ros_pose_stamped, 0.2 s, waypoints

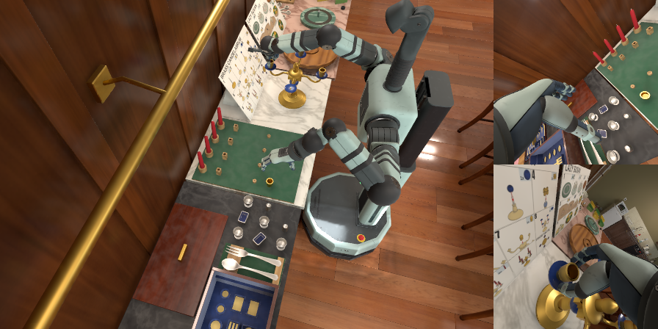R 550 -325 222, 0 0 -100, -18 -98 0, 43, tips 12 12 104, 20 67 106, 5 67 106, -8 34 55. L 423 371 354, 0 0 -100, -100 -1 0, 81, tips 13 10 103, 18 -89 104, 3 -89 105, -11 -90 102. Base. Camera 388 1034 1344, 12 -55 -83, -98 -19 -2
right_pose: {position: {x: 0.5499, y: -0.3249, z: 0.2224}, orientation: {x: 0.996, y: -0.089, z: 0.000, w: 0.000}}
right_gripper: {position: 0.0426}
right_thumb: {thumb_x: 0.0125, thumb_y: 0.0115, thumb_z: 0.1043}
right_index: {index_x: 0.0199, index_y: 0.0666, index_z: 0.1055}
right_middle: {middle_x: 0.0054, middle_y: 0.0668, middle_z: 0.1056}
right_ring: {ring_x: -0.0081, ring_y: 0.0335, ring_z: 0.0546}
left_pose: {position: {x: 0.4233, y: 0.3705, z: 0.3542}, orientation: {x: -0.709, y: 0.705, z: 0.000, w: 0.001}}
left_gripper: {position: 0.0806}
left_thumb: {thumb_x: 0.0126, thumb_y: 0.0103, thumb_z: 0.1033}
left_index: {index_x: 0.0177, index_y: -0.0890, index_z: 0.1043}
left_middle: {middle_x: 0.0034, middle_y: -0.0895, middle_z: 0.1053}
left_ring: {ring_x: -0.0105, ring_y: -0.0901, ring_z: 0.1021}
base: {forward: 0.0000, left: 0.0000, turn_left: 0.000}

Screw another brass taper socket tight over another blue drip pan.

right_pose: {position: {x: 0.5503, y: -0.3253, z: 0.2222}, orientation: {x: 0.988, y: 0.155, z: -0.002, w: -0.001}}
right_gripper: {position: 0.0433}
right_thumb: {thumb_x: 0.0123, thumb_y: 0.0120, thumb_z: 0.1043}
right_index: {index_x: 0.0204, index_y: 0.0671, index_z: 0.1055}
right_middle: {middle_x: 0.0054, middle_y: 0.0669, middle_z: 0.1055}
right_ring: {ring_x: -0.0082, ring_y: 0.0339, ring_z: 0.0555}
left_pose: {position: {x: 0.4238, y: 0.3697, z: 0.3543}, orientation: {x: -0.709, y: 0.705, z: 0.001, w: 0.001}}
